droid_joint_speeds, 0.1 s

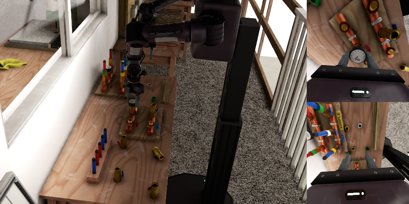R joints 78 73 -96 115 -76 -11 41, 379 -319 256, 0 0 -100, -100 -1 0, 46. L joints 83 2 -128 84 -51 -3 -134, 405 -1 128, 0 0 -100, -80 60 -1, 49. Torso joints 935. Base. Camera 188 1592 1097, 6 -86 -51, -99 -10 6

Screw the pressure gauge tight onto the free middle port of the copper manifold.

[0.00, 0.00, 0.00, 0.01, 0.00, 0.00, 0.01, 0.58, 0.28, -0.24, -0.44, 0.09, 0.42, 0.28, -1.74, 0.65, 0.000, 0.000, 0.000, 0.00]
